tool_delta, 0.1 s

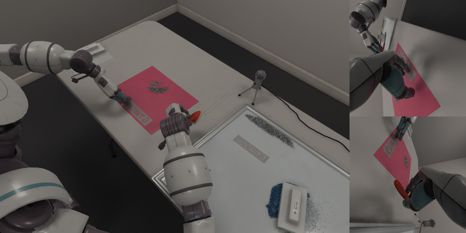R 32 883 706, 52 78 35, -47 -8 88, 11, tips 21 38 153, 29 72 155, 6 68 154. L -288 939 919, 42 82 40, -60 -8 80, 56, tips 21 -20 153, 30 -96 154, 6 -96 154. Camera 967, -2 77 64, 100 2 0

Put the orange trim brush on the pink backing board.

R509563505488501486489t501515496i500488496m500496498 L504499505499501501504i502493501m500500500
